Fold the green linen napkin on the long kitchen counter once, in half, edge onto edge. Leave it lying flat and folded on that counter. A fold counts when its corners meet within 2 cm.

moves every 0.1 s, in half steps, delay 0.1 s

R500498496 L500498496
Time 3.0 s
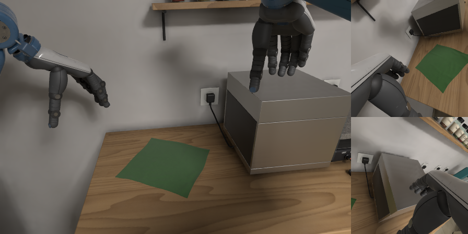C527 R556544393499600500562501579137t521485675i530648677m506649678r482650673l460647646e592520276 L427568400500600499438499421137t521515675i530352677m506351678r482350673l460353646e341592360

R502494496 L500494496
R502484496e497488503 L502484496e501486503
R502470496e498474504 L501470498e501472503
R500456496e497462503 L499456497e502458501
R500448496e496456505 L500448496e502452505
R500440496e495450507 L500440496e504446510
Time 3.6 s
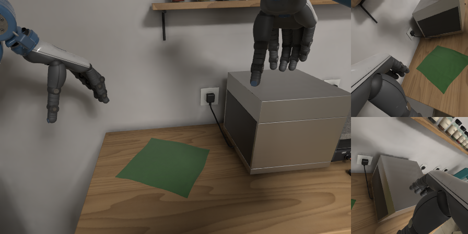C527 R556537393499600500562501579137t521485675i530648677m506649678r482650673l460647646e592513276 L427562400500600499438499421137t521515675i530352677m506351678r482350673l460353646e341585360

R499444497e496452505 L502444496e503448508
R499448497e496454505 L501448498e502450505
R501454498e497456503 L502452496e501454503
R502452496e498456504 L500452496e501454503
R500456496e498460504 L500454496e500456500
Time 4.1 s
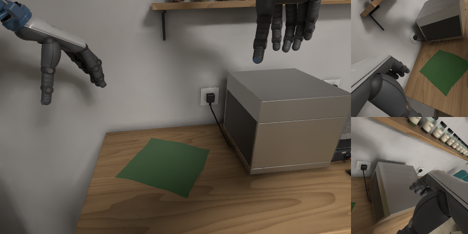C527 R556524393499600500562501579137t521485675i530648677m506649678r482650673l460647646e591500276 L428549400500600499438499421137t521515675i530352677m506351678r482350673l460353646e341573361

R500454496e498460504 L500454496e500456500
R500456496e498460504 L500456496e503456499
R502452496e498456504 L500452496e502456501
R500454496e498456504 L502452496e502454501
R500450496e498454504 L502450496e501452503
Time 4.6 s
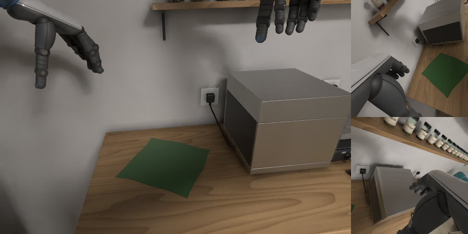C527 R556513393499600500562501579137t521485675i530648677m506649678r482650673l460647646e592489276 L427538400500600499438499421137t521515675i530352677m506351678r482350673l460353646e341562361

R500450496e497456503 L502452496e501452503
R502456496e498460504 L499456497e501458498
R502468496e499466502 L499468497e499466491
L500482496e499480491
hold
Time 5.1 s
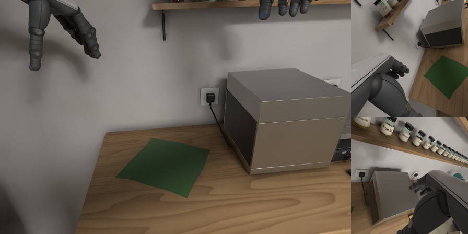C527 R556504393499600500562501579137t521485675i530648677m506649678r482650673l460647646e592479276 L427529400500600499438499422137t521515675i530352677m506351678r482350673l460353646e341552359

R500498496
hold
hold
hold
R487514499500498500500t500502501i500498501m500498500r500498500l500498501 L509508504t500498501i500502501m500502500r500503500l500502501e484486502
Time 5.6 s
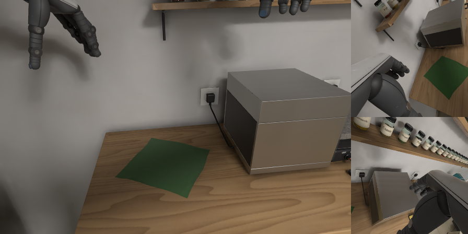C527 R556504393499600500562501579137t521485675i530648677m506649678r482650673l460647646e592480276 L428529400500600499438499421137t521515675i530352677m506351678r482350673l460353646e341552359

R472534506500496500500t500505501i500495501m500494500r500494500l500496502 L523524514t500495501i500505501m500506500r500506500l500504502e464472503
R452558513500492500500t500508501i500492501m500491500r500491500l500494503 L535542525500498500500t500492501i500508501m500509500r500509500l500506503e450456506
R439570516500490500500t500510501i500492500m500490500r500490500l500494503 L544552535501496498500t500490501i500508500m500510500r500510500l500506503e451448510
R434580518500490500500t500510500i500497498m500490500r500490500 L547556539t500490500i500503498m500510500r500510500e464454513
R435580517502490501500t500510500m500490500r500490500l500497502 L549558538503496497500t500490500m500510500r500510500l500503502e494484510
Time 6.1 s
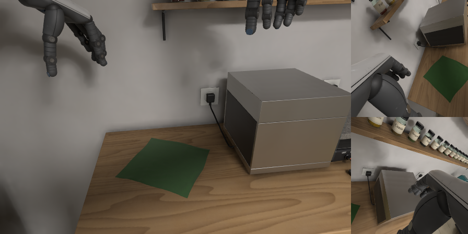C527 R546516396499600499557501582120t521496677i530635680m506638678r482638673l460640650e588487280 L435538406498600498439498421120t522504677i530365680m506362678r482362673l460360650e331542362

R437582515502490501500t500510500i500497499m500490500r500490500l500496502 L548556535503496497500t500490500i500503499m500510500r500510500l500504502e522514505
R440580514502490501500t500510500i500493500m500489500r500490500l501495502 L552558532t500490500i500507500m500511500r500510500l501505502
R443584513503490499500t500511500i500490500m500489500r500490500l501494503 L547560532503496497500t500489500i500510500m500511500r500510500l501506503
R445586514502490501500t500510500i500490500m500489500r500490500l500494503 L545564532t500490500i500510500m500511500r500510500l500506503
R450590512500490500500t500510500i500490500m500490500r500489500l500493503 L540566529503496497500t500490500i500510500m500510500r500510500l500507503
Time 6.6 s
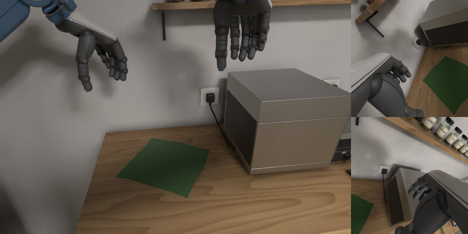C527 R531537401500600500550500587089t521512677i530625678m506620678r482621673l461633653e582499285 L446553416499600498442498419089t522488677i530375678m506380678r482379673l461367653e337547363

R456592512500490500500t500509500i500490500m500490500r500489500l500492502e476546512 L539570527t500491500i500510500m500510500r500511500l500508502
R462596508502490501500t500509500i500490500m500490500r500489500l500490501e477546508 L534574523503496499500t500491500i500510500m500510500r500511500l500509501
R467596508502490501500t500509500i500490500m500489500r500490500l500492499e480548502 L530576521t500491500i500510500m500511500r500511500l500508499
R472598506502490501500t500509500i500489500m500495500r500495500l500495498e476556501 L527576518503496499500t500491500i500511500m500505500r500505500l500505498
R474600505503490499500t500507500i500494500m500495500r500496500l500495499e477554499 L524580514t500493500i500506500m500504500r500504500l500505499
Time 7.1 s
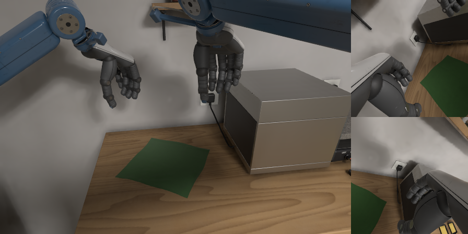C527 R520561405500600499542501591058t521527677i530609678m506603678r482604673l461617655e576511287 L455571423499600499444498417058t522473677i529391678m506397678r482396673l461383655e344554360

R478602502503490499500t500502499l500493500e478554495 L521582513503496497500t500498499l500507500
R482602501502490501500t500499500i500498500m500499500r500499500l500499500e481548494 L517582511t500501500i500502500m500501500r500501500l500501500
R487602501502492501500t500501500i500496500m500499500r500499500l500498500e479548494 L514582508503496499500t500499500i500504500m500501500r500501500l500502500
R488602502502492501500t500506499i500496499m500498499l500495500e477548493 L513584505503496499500t500494499i500504499m500502499l500505500
R488602502502490501500t499500500i500498500m500499500l500499500e475550492 L513584505t499500500i500502500m500501500l500501500
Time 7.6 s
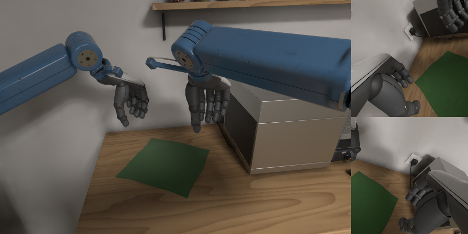C527 R515587406500600499534501594048t522532677i529601678m506600678r482601673l461611655e571523286 L459592426499600499446499416048t522468677i529399678m506399678r482399673l461389655e347561353

R489600500503490499500t500501500i500499500l500498500e474548494 L512582507503496499500t500499500i500501500l500502500
R489590500503492499500t500499500m500501500l500495500e476542496 L511574505t500494499i500504499m500502500l500505500
R491576501504494502500m500501500e477534497 L509564504t500500501i501500500m500499500
R496556500504496502500t500499500 L506546502503498499500i500499500m500499500
R497540497502496501500 L504532500t500504501
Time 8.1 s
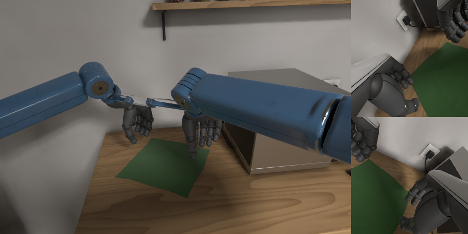C527 R512610407500600499527501596046t521533676i529600678m506600678r482601673l461604655e566532285 L462611429499600499448499415043t521465677i530401678m506400678r482399673l461396655e350566348

R500520496 L503516497
hold
R503498499 L501498498
R501498498
hold
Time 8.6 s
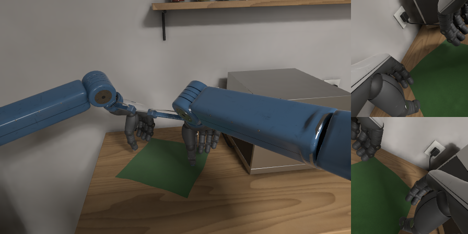C527 R511615407500600500526500597046t521533676i529600678m506600678r482601673l461604655e565533284 L462615429500600500448500414046t521467677i529400678m506400678r482399673l461396655e351567347

hold
R500496496
R500494494 L500494494
hold
L500494496
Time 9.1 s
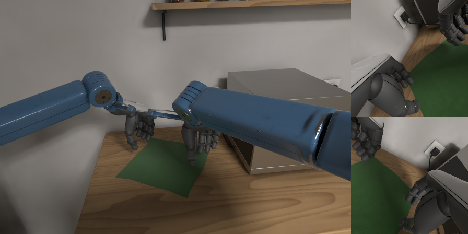C527 R511614407500600500526500597046t521533676i529600678m506600678r482601673l461604655e565533284 L463614429500600500448500414046t521467677i529400678m506400678r482399673l461396655e350567347

hold
hold
hold
Le514510497
L502496496e528526479
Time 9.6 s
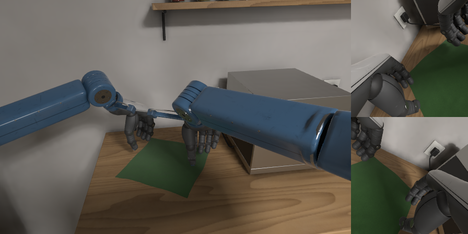C527 R511614407500600500526500597046t521533676i529600678m506600678r482601673l461604655e565533284 L462614429500600500448500414046t521467677i529400678m506400678r482399673l461396655e351568347

Le540538465
R502496496 Le547542459
Le551540460
Le553538459
Le557536461
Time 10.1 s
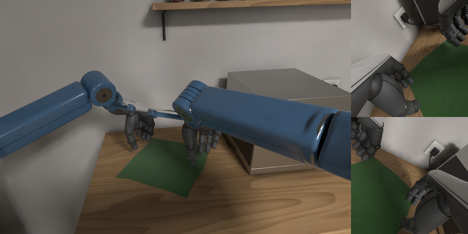C527 R512614407500600500526500597046t521533676i529600678m506600678r482601673l461604655e565533284 L463614428500600500448500414046t521467677i529400678m506400678r482399673l461396655e360577336

Le560534460
Le562532460
L501496498e563528463
Le565526464
Le566522465
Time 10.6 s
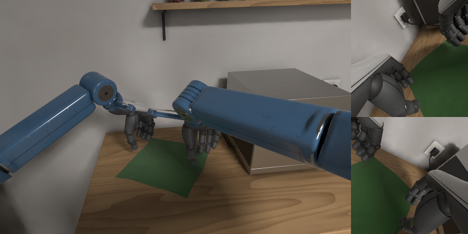C527 R512614407500600500526500597046t521533676i529600678m506600678r482601673l461604655e565533284 L463614429501600500448500415046t521467677i529400678m506400678r482399673l461396655e374585325

Le568520465
Le569518468
Le571516469
Le557508478
L499498497
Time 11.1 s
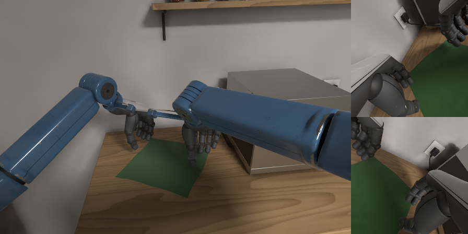C527 R512614407500600500526500597046t521533676i529600678m506600678r482601673l461604655e565533284 L463614429501600500448500415046t521467677i529400678m506400678r482399673l461396655e390589316

hold
hold
hold
hold
R502500496 L502498496
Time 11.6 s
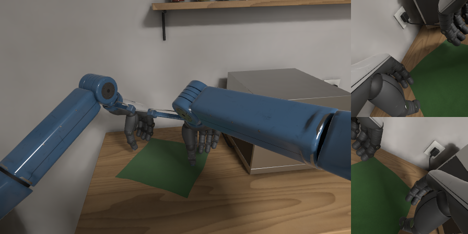C527 R511614407500600500526500597046t521533676i529600678m506600678r482601673l461604655e565533284 L462614429500600500448500415046t521467677i529400678m506400678r482399673l461396655e390589316

R501514498 L503514493500498500500e487498510
R499530497501498498500 L504530491e467496512
R496536498501496498500 L503538488500496500500e454494518
R496530498 L502532490e456492519
R498522499 L501526492500498500500e473494513
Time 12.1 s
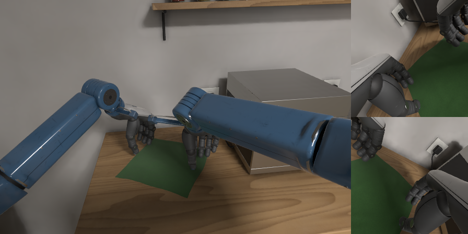C527 R511620407500600500524500597046t521533676i529600678m506600678r482601673l461604655e563536284 L463620427500600500450500413046t521467677i529400678m506400678r482399673l461396655e382588318

R502516496 L502516494
L502506496
hold
hold
R499498497
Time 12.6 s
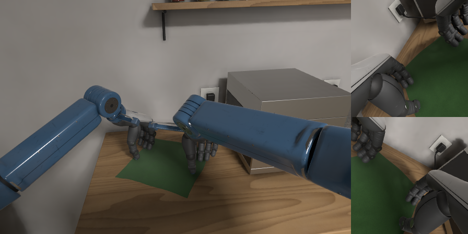C527 R511623407500600500524500597046t521533676i529600678m506600678r482601673l461604655e562537284 L463624427500600500450500413046t521467677i529400678m506400678r482399673l461396655e380588318

hold
hold
hold
R502500496 L499500497
R502502496 L499502497
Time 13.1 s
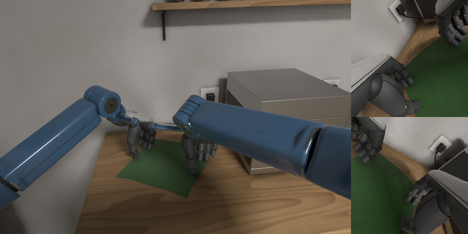C527 R511623407500600500524500597046t521533676i529600678m506600678r482601673l461604655e562537284 L463624427500600500450500413046t521467677i529400678m506400678r482399673l461396655e380588318

R500504496 L500504496
R499504497 L502504496
R499504497 L502504496
R501504498 L501504498
hold
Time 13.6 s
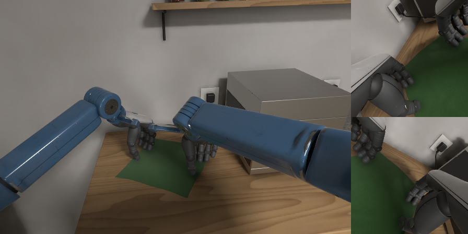C527 R511624407500600500524500597047t521532676i529600678m506600678r482601673l461604655e562538284 L463625427500600500450500413046t521467677i529400678m506400678r482399673l461396655e380588317

Rt500501501
Ri501501500
L499502497500500500500t500500499
hold
Rt501501500
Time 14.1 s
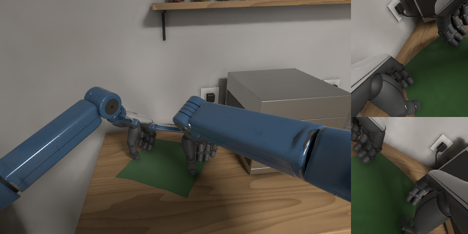C527 R511624407500600500524500597047t521533677i530600678m506600678r482601673l461604655e561537284 L463625427499600499450499413046t521467676i529400678m506400678r482399673l461396655e380588318

hold
Lt500497500r500503500l500503500
Lt501491499i500503500m500502500r500505500l500505500
Lt501485497i500507499m500504499
Lm500504499r500503500l500503500
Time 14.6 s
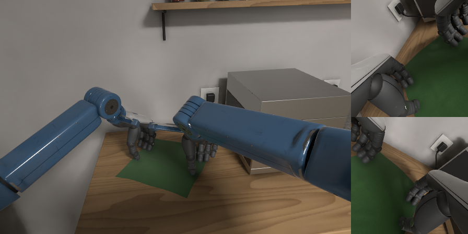C527 R511624407500600499524500597047t521533677i530600678m506600678r482601673l461604655e561537284 L463625427500600500450499413039t522462675i529402678m506401678r482403673l461400655e380588318

R502502496500500500500t501501499 Lt499509502i500496501m500498501r500495500l500496500
R501498498 L501498498t499513503i501493501
Ri499499500 Li501492502
Lt500505501i501495501m500498500
Lt500505501i500496501m500497500
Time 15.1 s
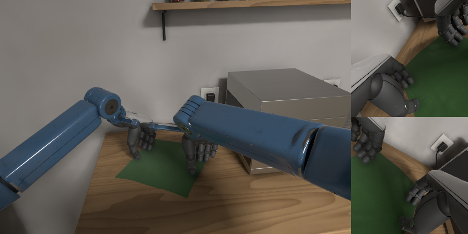C527 R511624408500600499524501597045t522534676i530600678m506600678r482601673l461604655e561537284 L463625427500600500450500413043t521465676i530401678m506401678r482399673l461397655e380588318

L500500496m500499500
Lt500504500
Lt500503500
R500500496i500501500
R500502496 Lt500499500i500498500
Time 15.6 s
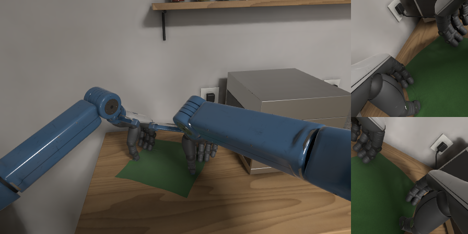C527 R511624408500600499524501597045t522534676i529600678m506600678r482601673l461604655e561537284 L463625427500600500450500413049t521469677i530399678m506399678r482399673l461397655e380588317

R499504497
R501506498t500499501i500500501 Lt500498500
Li500499500
R500504496i501501501
Li499500500
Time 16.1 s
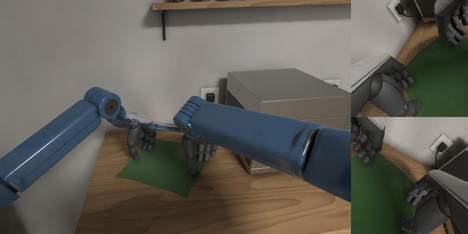C527 R511624408500600500524500597046t522533677i529599678m506600678r482601673l461604655e561537284 L463625427500600500450499413048t521468677i530398678m506399678r482399673l461397655e380588318

Rt499499500 Lt500498500
Ri501502500 Li500501500
hold
Rt499501500i500498500m500499500r500499500l500499500 Lt500498500m500501500r500501500l500501500
Rt500505500i500495500m500495500r500495500l500495500 Lt500495500i500505500m500505500r500505500l500505500
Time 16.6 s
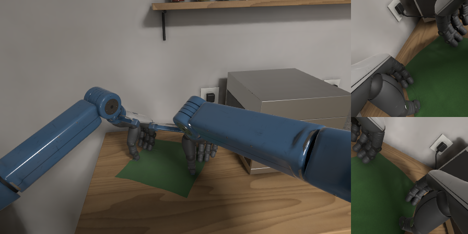C527 R511624408500600500524500597046t521533677i530600678m506600678r482601673l461604655e561538284 L463625427500600499450499413047t521467677i530399678m506400678r482399673l461397655e380588318

hold
R500504496t500505500i500494500m500495500r500495500l500495500 L501502498t500495500i500506500m500505500r500505500l500505500
Rt500505500i500494500m500495500r500495500l500495500 Lt500495500i500506500m500505500r500505500l500505500
R502502496t500505500i500494500m500495500r500495500l500495500 Lt500494500i500506500m500505500r500505500l500505500
Rt500505500i500493499m500495500r500495500l500495500 Lt500494500i500506500m500505500r500505500l500505500
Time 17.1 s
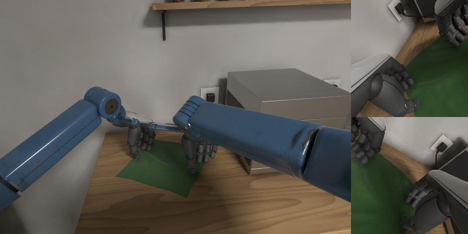C527 R511624408500600500524500597033t521539677i530593679m506592678r482593673l461596655e561538284 L463625427500600499450499413035t521463677i530407678m506407678r482407673l461405655e381588318

R502504496t500505500i500493500m500495500r500495500l500495500 Lt500493499i500506500m500505500r500505500l500505500
Rt500506500i500494500m500495500r500495500l500495500 Lt500492499i500506500m500505500r500505500l500505500
Rt500506500i500495500m500495500r500495500l500495500 L501502498t500492499i500506500m500505500r500505500l500505500
Rt500507499i500493499m500495500r500495500l500495500 Li500506500m500505500r500505500l500505500
Rt500508499i500494500m500495500r500495500l500495500 Lt500496500i500507500m500505500r500505500l500505500
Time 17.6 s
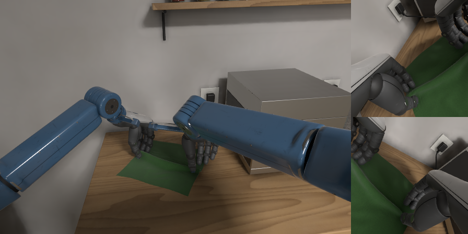C527 R511624408500600499524501597019t521544677i530584678m506584678r482585673l461587655e561537284 L463625427500600500450500413017t521454676i530415679m506415678r482415673l461413655e380588318

R502502496i500495500m500495500r500495500l500495500 Lt500496500i500507499m500505500r500505500l500505500
Rt500506500i500495500m500495500r500495500l500495500 Lt500496500i500507499m500505500r500505500l500505500
Rt500505500i500494500m500495500r500495500l500495500 Lt500496500i500506500m500505500r500505500l500505500
R500504496t500505500i500494500m500495500r500495500l500495500 L501502498t500495500i500505500m500505500r500505500l501505500
Rt500506500i500494499m500495500r500495500l500495500 Lt500495500i500506500m500505500r500505500l501505500
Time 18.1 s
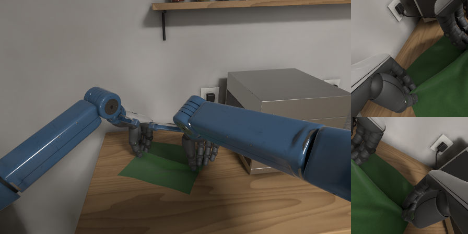C527 R511624408500600499524501597001t521553677i530575679m506576678r482576673l461579655e561538284 L463625427500600499450499413004t521449677i530425679m506424678r482423673l460421655e380588318

Rt500506500m500495500r500495500l500495500 Lt500494500m500505500r500505500l500505500
Rt500507499m500496499r500496500l500496500 Lt500493500m500505500r500504500
R503504499t501508499m500497500 Lt500492499
Rt501510497i499496499m500498499 Lt500490498
Rt502517494i498491497m500497498 Lt500492498m500501499
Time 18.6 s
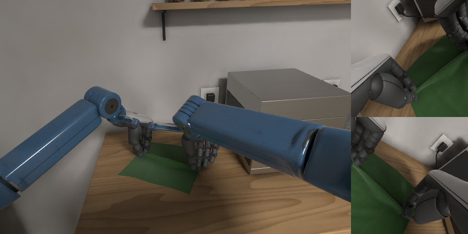C527 R511624407500600499524501597000t521557678i531572678m506570678r482570673l461573655e561537284 L463625427500600499450499413000t521446678i530427679m506430679r482429673l461427655e381588318

Rt502522491i498487495m500494497 Lt501485495i499507497m500503498
R502502496t503521492 L499502497t502478493i499511496m500505497
Lt502476491i499512495m500506497
R502502496 L501500498
Rm501496498 Lt502477492
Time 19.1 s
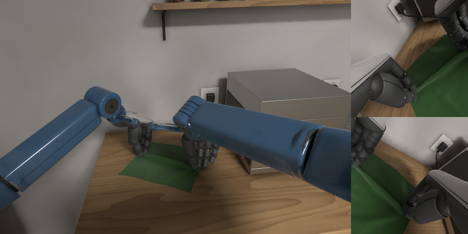C527 R511624407500600499524501597000t520560676i530572679m505569677r482570673l461573655e561538284 L463625427499600499450499413000t521444678i531427679m505431678r482430673l461427655e380588318

L501500498
hold
hold
R502496496t503517494i499490496m500498498r500502500l500502500
R502490496t502502498i500502500m500508501r499510500l499508501
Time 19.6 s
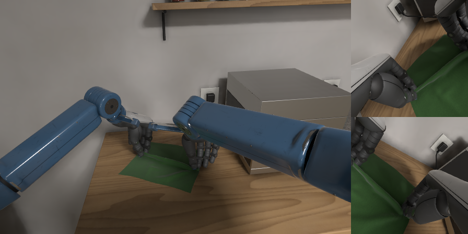C527 R511624407500600499524501597000t520560676i530572679m506569677r482570673l461573655e561538284 L463625427500600499450499413000t522444677i531426679m505431678r482430673l461427655e380588318

R503484499t501483501i501518501m500522501r500520500l498521501
R500482500t501478501i500522500m500529504r500525501l500519500
R500484500t500479501m500517500r501516500l501516499
R500488500i499510499m500506499r500508499l501509499
R502492501r500502499
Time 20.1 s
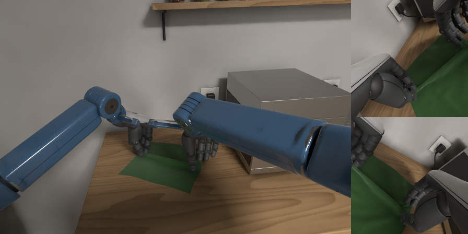C527 R511621408500600499524501597036t521538677i530595679m506597679r483597673l460597655e562536284 L463625427500600499450499413000t522444677i531426679m505431678r482430673l461427655e380588318

Rm500501499
R503498499
R503500499
hold
R501502498
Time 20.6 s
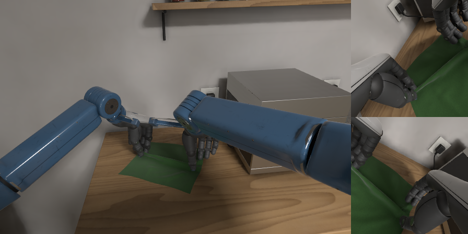C527 R512621408500600499524501597041t521536677i530597678m506597678r482598672l460600655e562536285 L463625427500600499450499413000t522444677i531426679m505431678r482430673l461427655e380588318

R499502497
R499504497
hold
hold
hold
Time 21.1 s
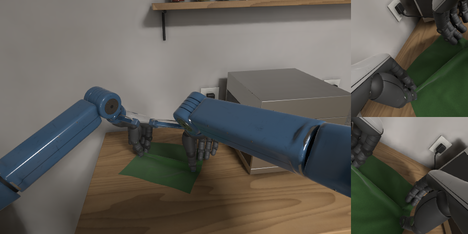C527 R512622408500600499524501597041t521536677i530597678m506597678r482598672l460600655e562537285 L463625427500600499450499413000t522444677i531426679m505431678r482430673l461427655e380588318

R502500501
R503502503
R503502503
R502502501
hold
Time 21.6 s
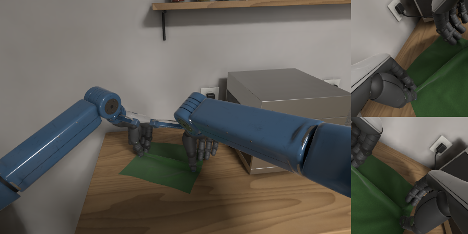C527 R512623409500600499524501597041t521536677i530597678m506597678r482598672l460600655e561537285 L463625427500600499450499413000t522444677i531426679m505431678r482430673l461427655e380588318

hold
hold
hold
R501500498
R501502498
